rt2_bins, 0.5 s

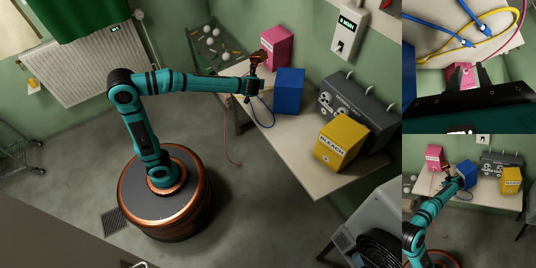R 686 202 885, 27 71 -64, -92 38 3, 33. Base. Camera 434 -787 1888, -6 59 -80, 97 -15 -19

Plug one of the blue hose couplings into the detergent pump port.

0 127 137 121 140 117 164 178 128 128 128
